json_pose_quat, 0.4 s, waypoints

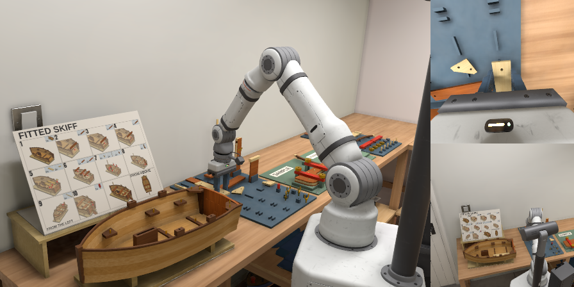R 526 -288 45, 0 0 -100, 36 93 0, 38. Camera 46 1097 698, 33 -89 -30, -93 -36 4
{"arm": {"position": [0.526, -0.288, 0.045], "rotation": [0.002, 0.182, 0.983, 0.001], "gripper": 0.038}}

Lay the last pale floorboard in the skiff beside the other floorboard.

{"arm": {"position": [0.452, -0.194, 0.131], "rotation": [-0.001, 0.413, 0.911, 0.001], "gripper": 0.000}}
